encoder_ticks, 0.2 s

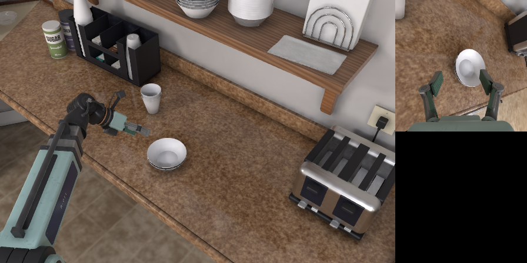R joints -35 93 27 27 -45 -78 -151, 609 193 123, 59 -43 -68, -2 -85 52, 78. Torso joints 658. Camera 8 -542 1076, 55 44 -71, 63 -78 1
1654,3104,27,27,1533,1162,332,78,658

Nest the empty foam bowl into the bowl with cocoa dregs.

1634,3155,27,27,1535,1112,309,96,658
